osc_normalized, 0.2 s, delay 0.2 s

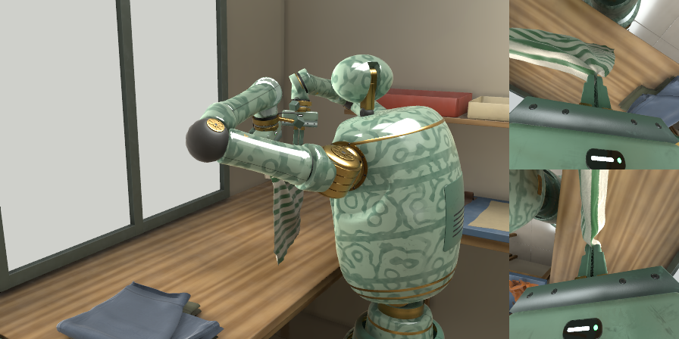R 391 -120 322, -4 19 -98, 89 45 5, 2. L 330 158 326, 4 -19 -98, -22 95 -20, 3. Base. Camera -390 1366 685, 52 -82 -25, -84 -53 -1

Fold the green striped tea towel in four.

[-0.181, 0.013, 0.007, 0.011, 0.001, -0.151, 1.00, -0.012, 0.029, 0.009, -0.002, 0.001, -0.153, 0.90, 0.000, 0.000, 0.000]
